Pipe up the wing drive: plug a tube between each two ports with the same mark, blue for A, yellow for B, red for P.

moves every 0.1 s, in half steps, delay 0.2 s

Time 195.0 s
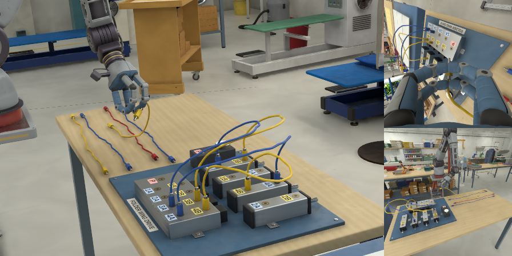C518 R459618645538572441452569554000t518496631i518504632m482508631r482494631e418481669

R558508408539550449500
R555508403541550451500
R548508396540550453500
R544512395540550453500
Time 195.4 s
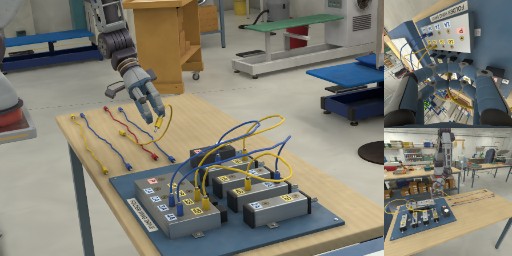C518 R474620625544572446507557582000t518496631i518504632m482508631r482494631e429482649

R539524402540548455500
R536540415539544459500
R527560436534538466500
R519574455528530473500
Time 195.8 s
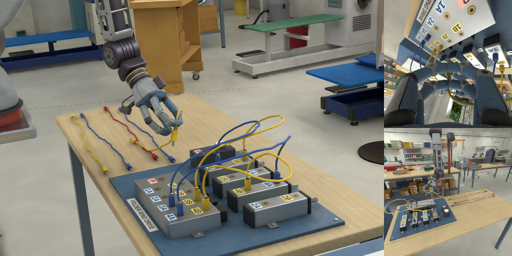C518 R482623606548572450545528585000t518496631i518504632m482508631r482494631e435484636

R509578475520522482500
R504570489513514486500
R500554498508508491500
R498538500505506495500
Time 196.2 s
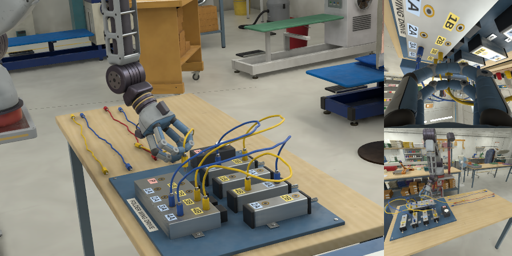C518 R487637595551572454566501575000t518496631i518504632m482508631r482494631e447497625

R498518500
R500508500
hold
hold
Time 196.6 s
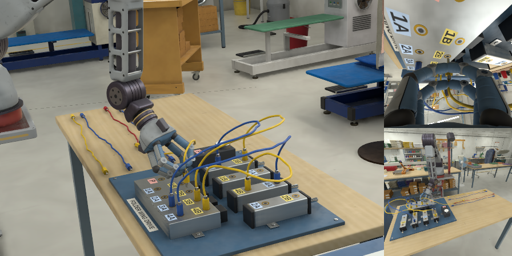C518 R487645595552572454570495571000t518496631i518504632m482508631r482494631e453506624

hold
hold
hold
hold
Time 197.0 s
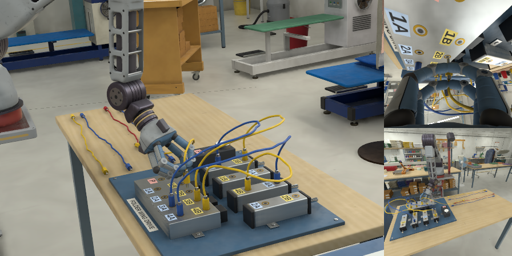C518 R487646595552572454570495571000t518496631i518504632m482508631r482494631e453506624

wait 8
R503506495
R506510491
R506514491
R505512495
R502510498
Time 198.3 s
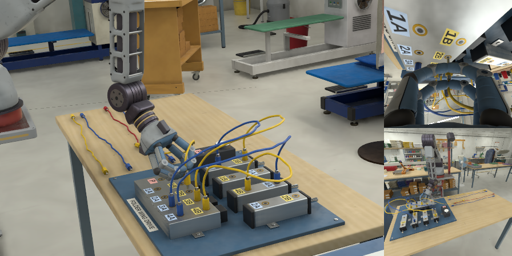C518 R487647594552572454570495571000t518496631i518504632m482508631r482494631e453507623

R500508500
R500506502
hold
hold
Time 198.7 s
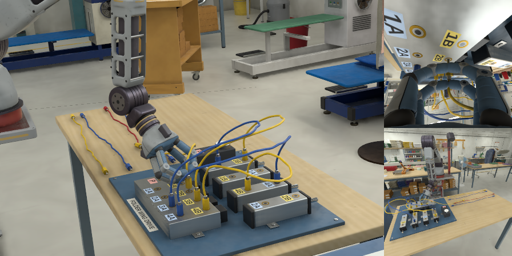C518 R488649594552572454570495571000t518496631i518504632m482508631r482494631e455509623

hold
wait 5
R500512500
R500520500498500502500
R500524502497500504500
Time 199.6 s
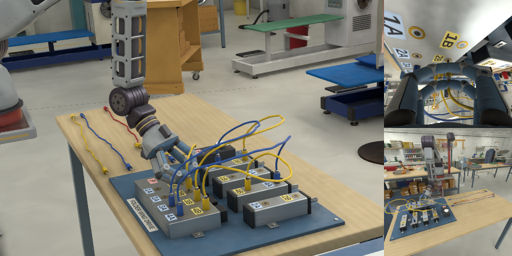C518 R488649594553571454570495571000t518496631i518504632m482508631r482494631e455510623

R500524502497500504500
R500528502499500506500
R500530500
R503524496499500504500m500465468r500535468
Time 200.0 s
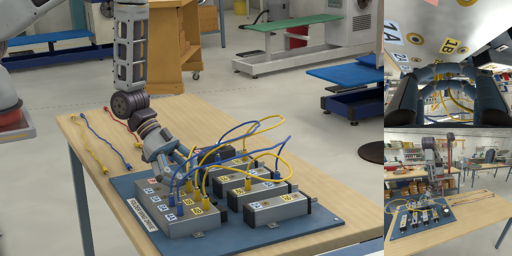C518 R488652594552571452570497571000t518496631i518504632m482508630r482493630e456512624

R505522495r500535468
R502510498
R498496500
R498492500
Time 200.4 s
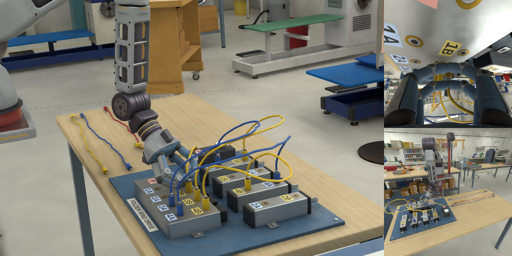C518 R488652594551571451570498571000t518496631i518504632m482508630r482493629e457513625

R500494500m500465466r500535466
R502496500r500535465
Rm500465465
hold
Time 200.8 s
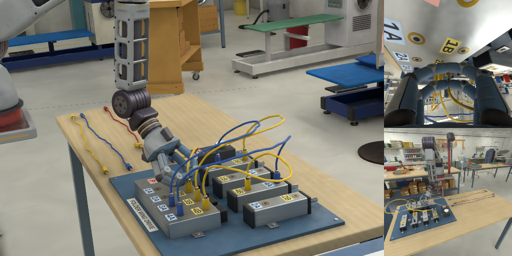C518 R488651594550572452570499571000t518496631i518504632m482508631r482494631e456511625

hold
hold
hold
hold
R500498500
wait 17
Rt500520481i500468469m500469471r500531471
R500500500t500505491i500487486m500486487r500513487
Rt500487499i500511498m500508498r500490498
Rt500481502i500520500m500516500r500483500
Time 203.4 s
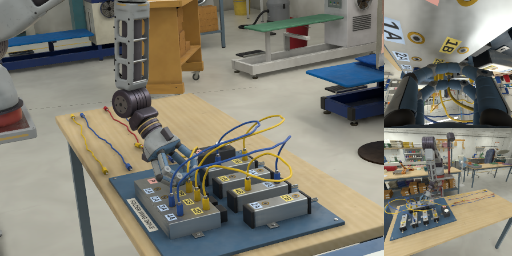C518 R488651594550572452570499571000t518496631i518504632m482508631r482494631e456511624

Rm500518501r500480501
Rt500491501m500512501r500488501
Rm500504500r500496500
hold
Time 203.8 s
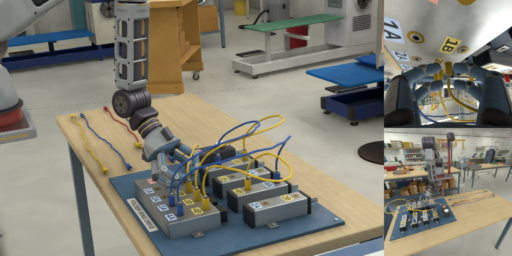C518 R488651594550572452570499571028t518477632i518521631m482523631r482477630e456511624

Rm500499500
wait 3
R491494504
R479480514
R462462527
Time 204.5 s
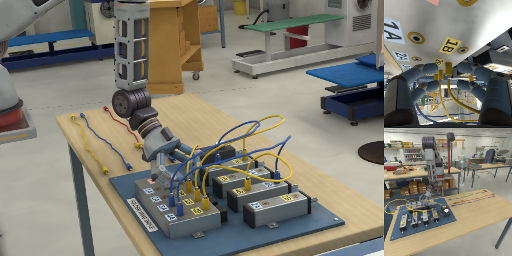C518 R488651594550572452570499571032t518476631i518524631m482524630r482475630e456511624

R448448536
R437436546497502505500
R434428554493506513500
R437428558492508521500
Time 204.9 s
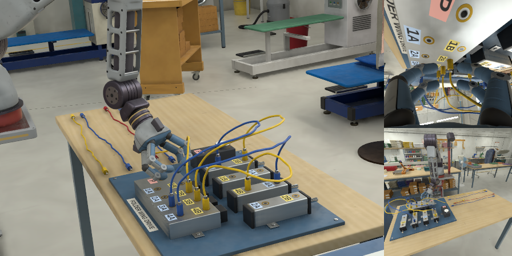C518 R481644599550572452570499571032t518476631i518524631m482524630r482475630e452504629

R441432557491510525500
R448436557489510524500
R449440557491510525500
R452444555493510525500
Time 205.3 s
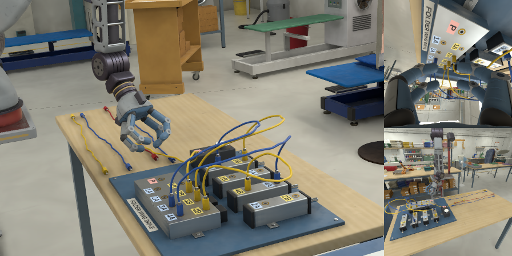C518 R468630610539574446573511568032t518476631i518524631m482524630r482475630e438488643

R456446556495512525500
R462456564500514529500
R472470576512516529500
R482492586525516530500
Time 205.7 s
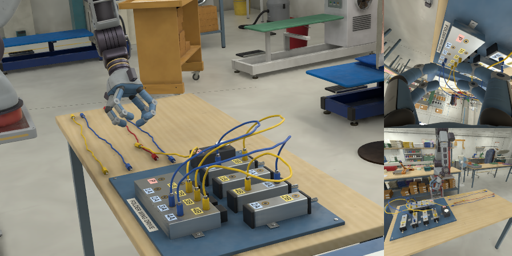C518 R456616623520577439574528561032t518476631i518524631m482524630r482475630e420476652

R488512598535518530500
R493532605543520529500
R495548611548522526500
R497552612550522525500
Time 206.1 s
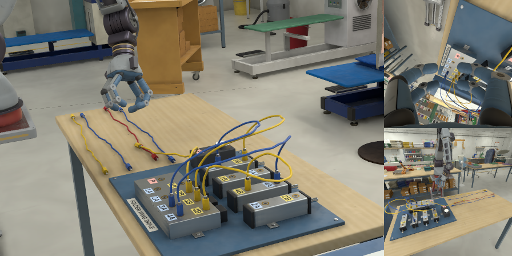C518 R452615639500587450574533558032t518476631i518524631m482524630r482475630e417474653

R498548610550520523500
R499536606551520519500
R499528602552520517500
R500522600552520515500
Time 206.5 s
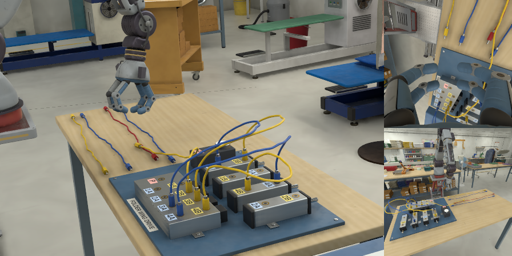C518 R450625662479596482578527557032t518476631i518524631m482524630r482475630e424480656

R500524598551520512500
R502534590549520510500
R502548582545518509500
R502562570540516506500
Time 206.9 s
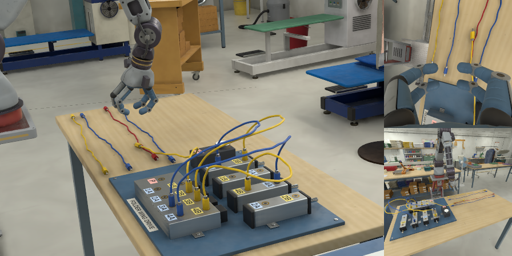C518 R449630683469593518583517554032t518476631i518524631m482524630r482475630e431485656

R502568562534514505500
R502568551530512504500
R501566545528510504500
R502564539526510503500
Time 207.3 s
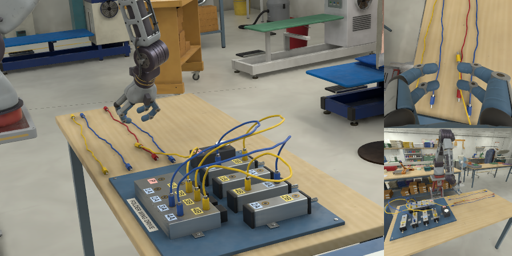C518 R449641699468583546588507548032t518476631i518524631m482524630r482475630e442498660

R503562537522508502500
R500552529518508502500
R499538522514506501500
R500522512
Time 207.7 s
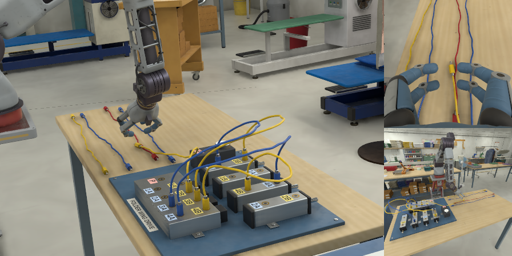C518 R449653708469573561590502543032t518476631i518524631m482524630r482475630e451514663

R501510506
R500502502502500500500
hold
hold
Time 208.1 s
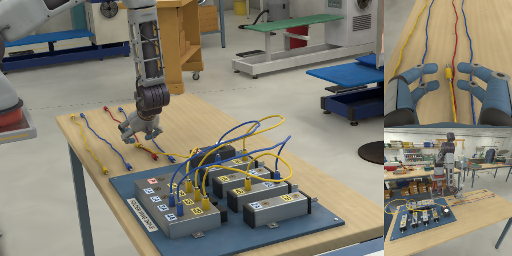C518 R449658712471569566591500541032t518476631i518524631m482524630r482475630e454521665

Ri500499500
R502502500496494499500t500504500i500496500m500496500r500503500
R504506503493486496500t500505500i500495500m500495500r500505500
R505506505491480496500i500495500m500495500
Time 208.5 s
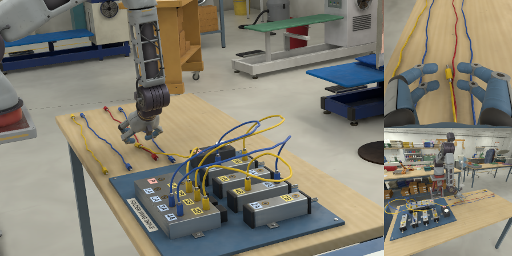C518 R449659712470568567591500541032t518476631i518523631m482524630r482476630e454522665

R505508503493482496500t500503500i500495500m500495500r500505500
R504516501496488497500t500502500i500495500m500495500r500505500
R502524500498496500500t500503500i500495500m500495500r500505500
R500524500t500503500i500495500m500495500r500505500
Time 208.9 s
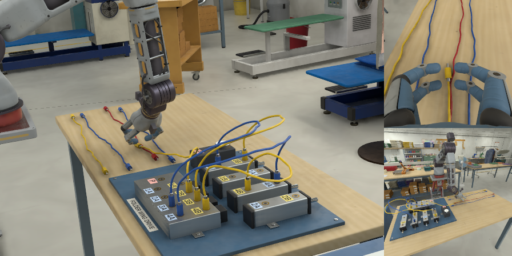C518 R449660712465572559586500551021t518481631i518518631m482519630r482480630e453522667

R500518500500500500500t500504500i500495500m500495500r500505500
R500512500t500504499i500495499m500495500r500505500
Rt500504499i500495499m500495500r500505500
Rt500504500i500495500m500495500r500505500
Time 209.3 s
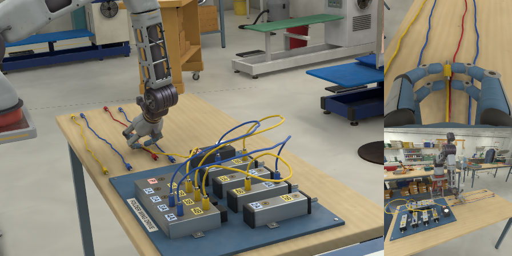C518 R450665712464573558585500553010t518485631i518511631m482512631r482487630e455526668

Rt500504500i500495500m500495500r500505500
Rt500504500i500495500m500495500r500505500
Rt500504500i500495500m500494499r500506499
Rt500504500i500495500m500493499r500507499
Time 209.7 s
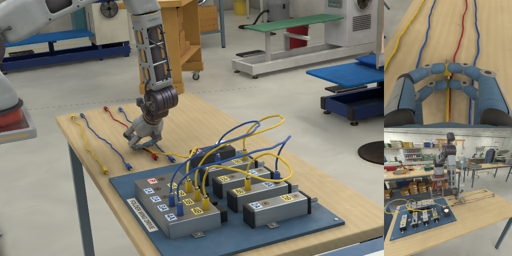C518 R450665712464573558585500552000t518490631i518506631m482508632r482491631e455526668

Rt500505499m500498498r500502498
Rt500506500
Rt500506499
Rt500507498
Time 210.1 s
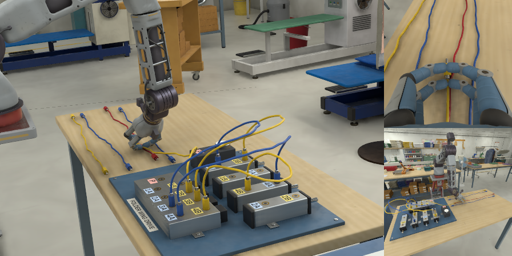C518 R450665712464573558585500552000t518492632i518504632m482508633r482491633e455526668

Rt500505496i500491494m500493496r500507496
Rt500513489i500479484m500481487r500519487
Rt500521481i500468470m500470474r500530475
Rt500525475i500464460m500465464r500535465
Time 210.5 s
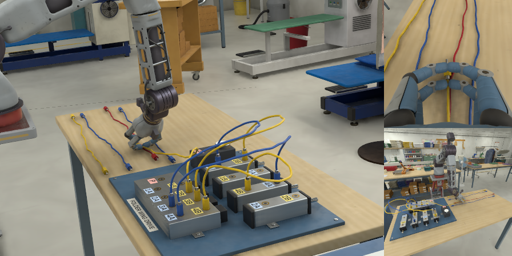C518 R450665712464573558585500552000t518494633i518506633m482508632r482491631e455526668

Rt500524476i500464461
Rt500524477m500465465
Ri500464462
hold
